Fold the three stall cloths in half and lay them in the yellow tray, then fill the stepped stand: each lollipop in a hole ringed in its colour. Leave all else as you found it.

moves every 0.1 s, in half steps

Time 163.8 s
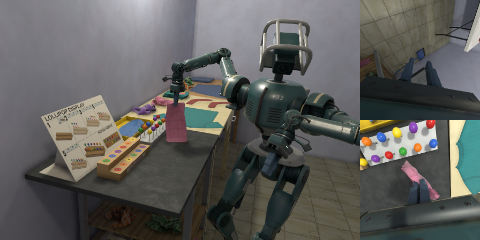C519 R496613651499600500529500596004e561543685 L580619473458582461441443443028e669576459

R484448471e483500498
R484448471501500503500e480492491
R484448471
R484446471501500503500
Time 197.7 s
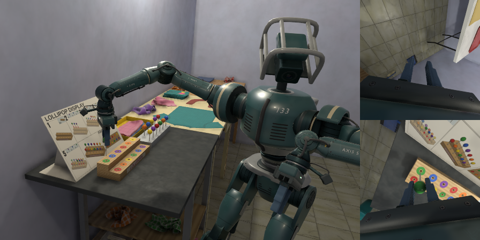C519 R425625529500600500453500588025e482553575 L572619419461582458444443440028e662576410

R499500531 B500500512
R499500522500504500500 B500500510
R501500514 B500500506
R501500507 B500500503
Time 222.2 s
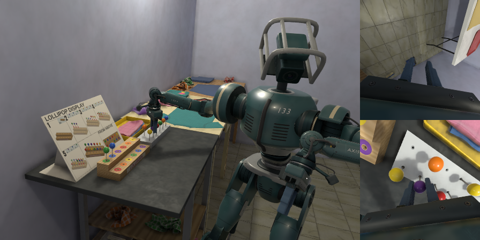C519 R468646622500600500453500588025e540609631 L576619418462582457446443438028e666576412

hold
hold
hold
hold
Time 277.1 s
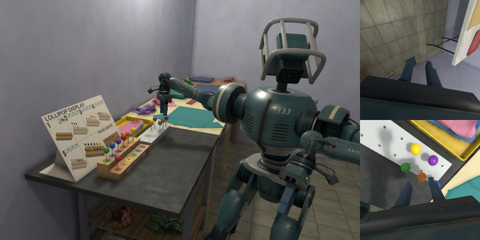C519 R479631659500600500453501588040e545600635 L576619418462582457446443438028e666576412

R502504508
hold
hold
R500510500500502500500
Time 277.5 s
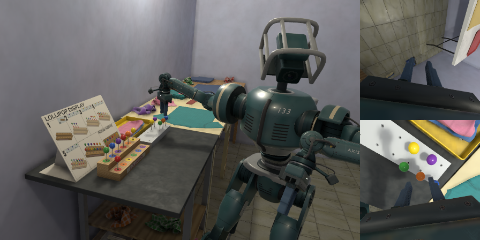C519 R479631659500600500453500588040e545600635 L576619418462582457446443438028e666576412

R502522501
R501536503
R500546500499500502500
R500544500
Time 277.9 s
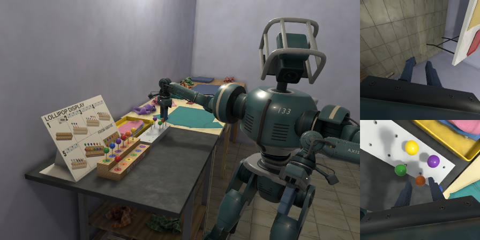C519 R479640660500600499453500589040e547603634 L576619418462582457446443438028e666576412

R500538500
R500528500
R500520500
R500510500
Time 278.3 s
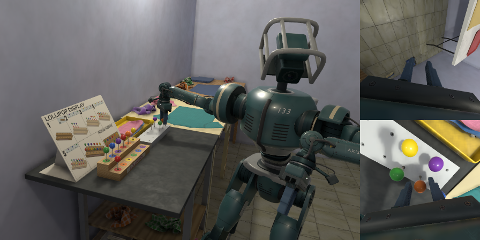C519 R479645660500600500453500588040e547606634 L576619418462582457446443438028e666576412

hold
hold
R500500500500500500496
hold
R500500500500500500496
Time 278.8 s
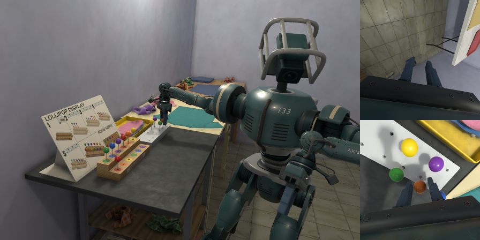C519 R479645660500600500453500588036e548606634 L576619418462582457446443438028e666576412

R500500500500500500496
hold
R500500500500500500496
hold
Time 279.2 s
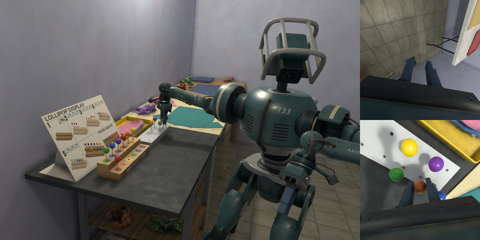C519 R479645660500600500453500588028e548606634 L576619418462582457446443438028e666576412

R500500500500500500496
hold
R500500500500500500496
hold
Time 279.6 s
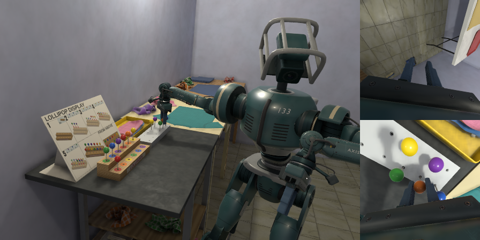C519 R479645660500600500453500589025e548606634 L576619418462582457446443438028e666576412

R500500500500500500496
R500500500500500500505
hold
hold
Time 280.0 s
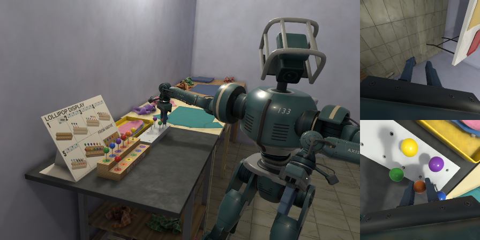C519 R479645660500600500453500589025e548606634 L576619418462582457446443438028e666576412

hold
R500482500
R498464499
R493446496e485482506
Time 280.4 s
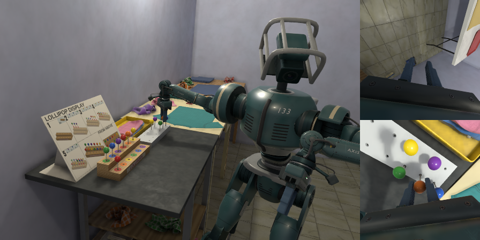C519 R479640659500600500453500589025e547604634 L576619418462582457446443438028e666576412

R484438491501498498500e475478504
R463450480
R448468465
R454486447
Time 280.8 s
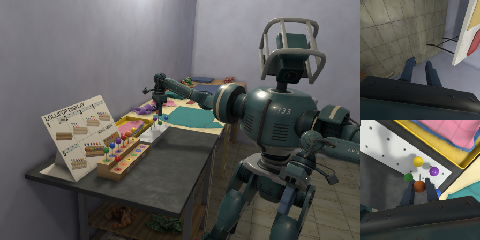C519 R470631654501600500453500588025e539600634 L576619418462582457446443438028e666576412

R467494432
R477498426
R478500424
R479500425
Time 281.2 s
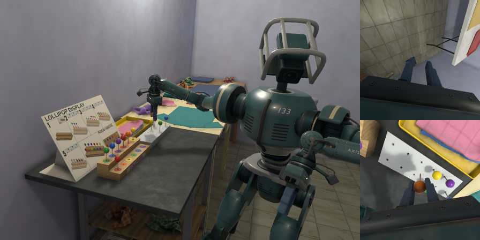C519 R465630637500600500453500588025e535601633 L576619418462582457446443438028e666576412

R482500424
R483500422e476514489
R483500422500500500500
R482500424
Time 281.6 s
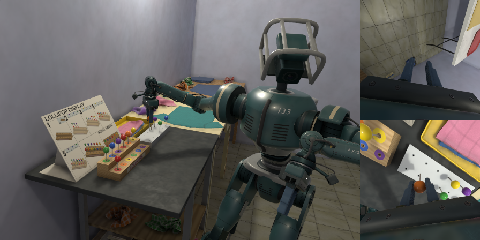C519 R461630620500600501453500588025e530604631 L576619418462582457446443438028e666576412

R480500423
R480500423
R480500423
R482500424
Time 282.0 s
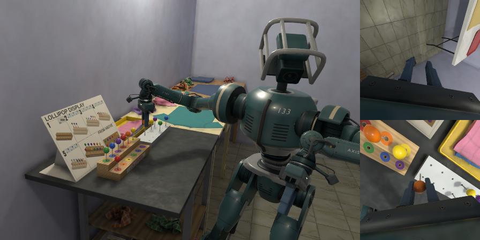C519 R457630603500600500453500588025e523603629 L576619418462582457446443438028e666576412

R483498422
R482498424
R482500424
R482500424
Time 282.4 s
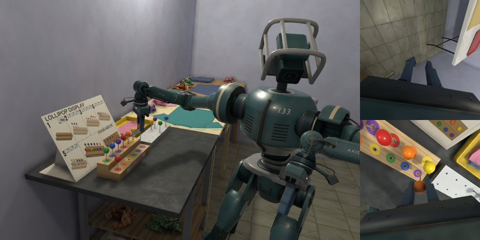C519 R453630586500600500453500588025e514599625 L576619418462582457446443438028e666576412

R481500421
R481500421
R482500424
R482498424
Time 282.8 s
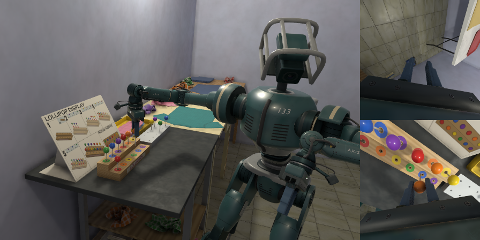C519 R449630569501600500453500588025e504593619 L576619418462582457446443438028e666576412

R483498422
R481500421
R480500423
R482500424
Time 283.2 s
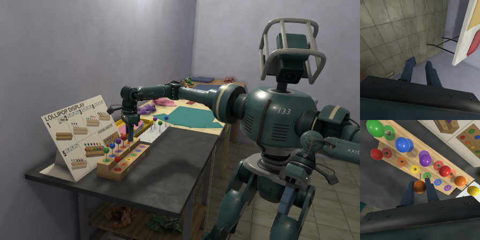C519 R445630552501600500453500588025e494582611 L576619418462582457446443438028e666576412

R485500423
R485508432
R488516448e477458458
R490522467
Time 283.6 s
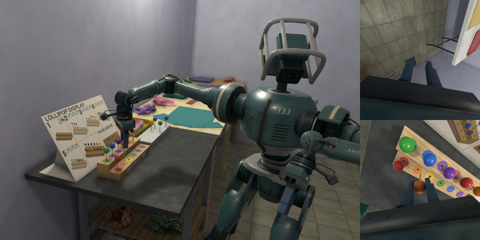C519 R443633539500600500453500588025e487571600 L576619418462582457446443438028e666576412

R493520483
R498516495
hold
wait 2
R500502500
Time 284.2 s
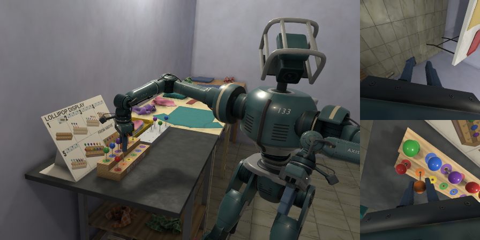C519 R442635537500600500453500588025e486570598 L576619418462582457446443438028e666576412

R499504497
R499508497
R500510500
R500512500e501490498
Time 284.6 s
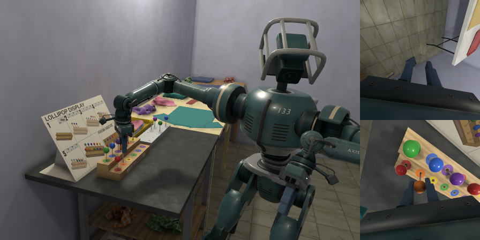C519 R442637537500600500453500588025e485570597 L576619418462582457446443438028e666576412

R500512500
R500510500
R502512501
R500512500
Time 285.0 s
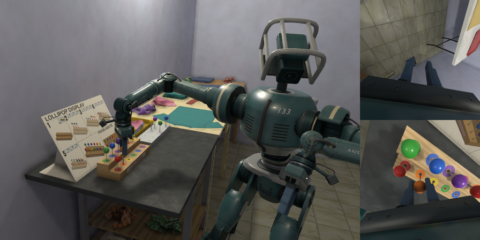C519 R442639537500600500453500588025e485569596 L576619418462582457446443438028e666576412

R500510500
R500510500
R500512500
R500512500
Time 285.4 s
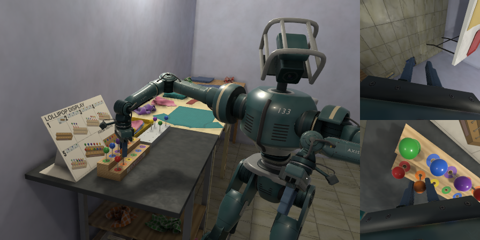C519 R442642537500600500453500588025e485569596 L576619418462582457446443438028e666576412

R500510500
R500510500
R500510500
R500508500e498488492
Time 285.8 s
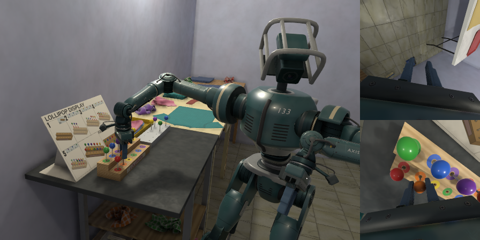C519 R442644537500600500453500588025e485569595 L576619418462582457446443438028e666576412

R500506500
R498504499
R498506499
R500506500
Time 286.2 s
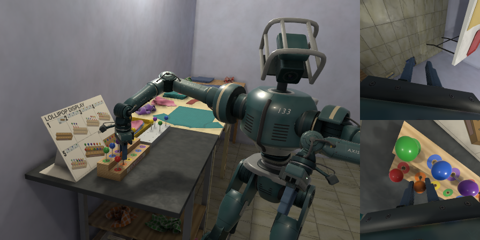C519 R442645537501600500453500588025e484567594 L576619418462582457446443438028e666576412

R500500500
hold
hold
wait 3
R500500500500500500515
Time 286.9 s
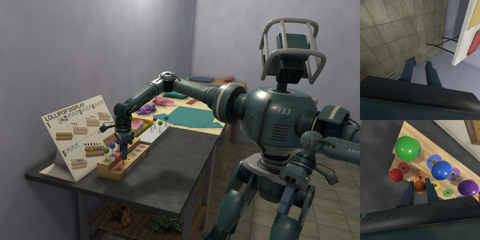C519 R442645537500600500453500588025e485567595 L576619418462582457446443438028e666576412

hold
hold
hold
hold
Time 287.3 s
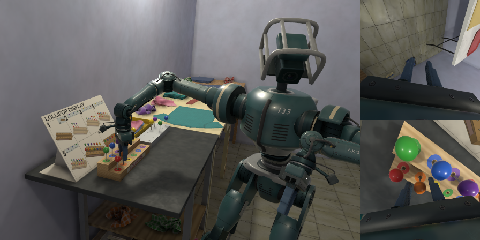C519 R442645537500600500453500588040e485567595 L576619418462582457446443438028e666576412

hold
hold
R500480500
R501456503
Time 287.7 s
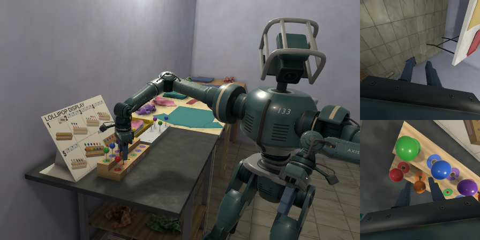C519 R442643537500600500453500588040e485567595 L576619418462582457446443438028e666576412

R504434514
R508428532502500501500
R517454561
R528486586
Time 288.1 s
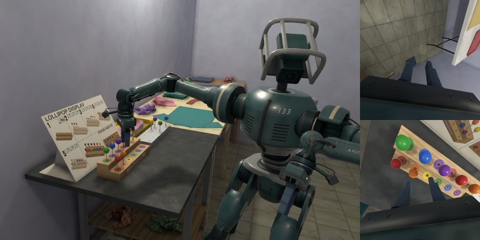C519 R444630544499600500453500588040e489572604 L576619418462582457446443438028e666576412

R531502597e552636563
R530504599e558622548
R532504600e562586541
R533504602e564550542
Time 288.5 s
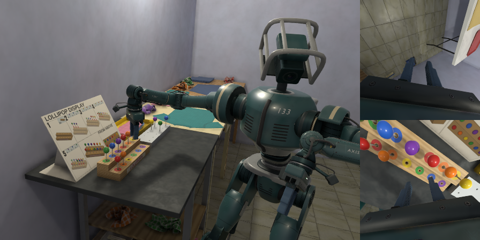C519 R451630565499600499453500588040e502598616 L576619418462582457446443438028e666576412

R531502601e565524544
R531502601e565522540
R530500599e565516535
R528500599e562512532
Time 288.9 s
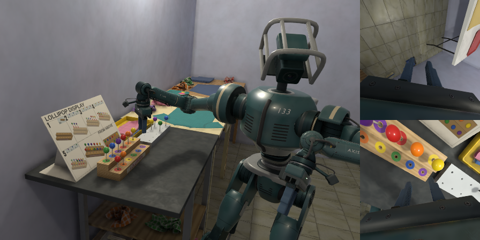C519 R457630587499600500453500588040e516603625 L576619418462582457446443438028e666576412

R522502601e556512523
R515502602e548512517
R508502602
R504502602
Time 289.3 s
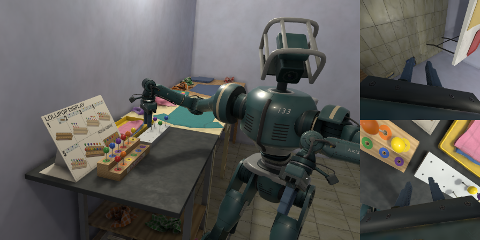C519 R461631609500600500453500588040e527606629 L576619418462582457446443438028e666576412

R499502602500500500500
R497500601
R497500601e506492506
R498502599e500490504
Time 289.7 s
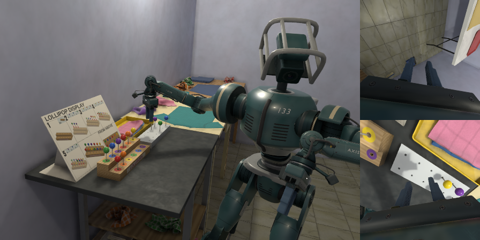C519 R460631631500600500453500588040e530604631 L576619418462582457446443438028e666576412

R501504590e500488504
R504506577
R505510557
R507510538
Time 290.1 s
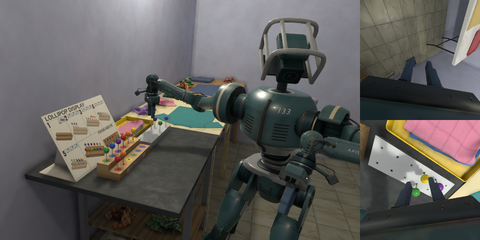C519 R461632648500600500453500588040e530602632 L576619418462582457446443438028e666576412

R506506519
hold
hold
hold
R499510502
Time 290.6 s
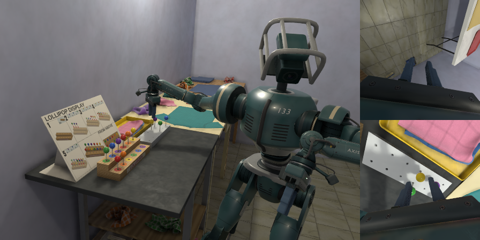C519 R462633651500600501453499588040e531601632 L576619418462582457446443438028e666576412

R499520502500502500500
R499532502
R500538500
R500538500
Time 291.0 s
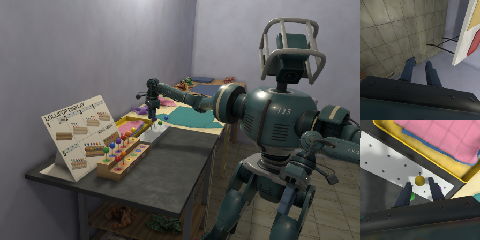C519 R462639651500600501453499589040e532603631 L576619418462582457446443438028e666576412

R500534500
R500526500
R500516500
R500508500
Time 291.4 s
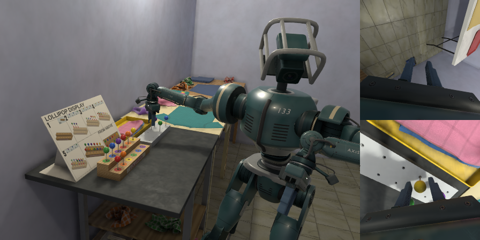C519 R462645651500600500453499589040e533605631 L576619418462582457446443438028e666576412

hold
hold
R500498500498500499496
hold
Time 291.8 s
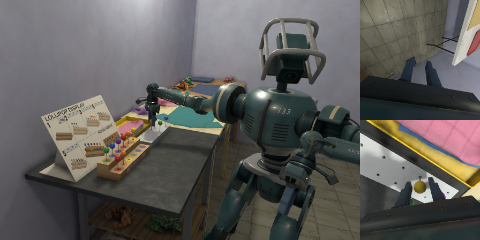C519 R462646651500600500454500589040e533605631 L576619418462582457446443438028e666576412

R500500500500500500496
R500500500500500500496
hold
R500500500500500500496
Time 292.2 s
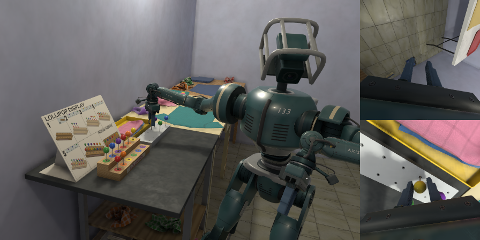C519 R462645651500600500453500589032e532605631 L576619418462582457446443438028e666576412

hold
R500500500500500500496
hold
R500500500500500500496
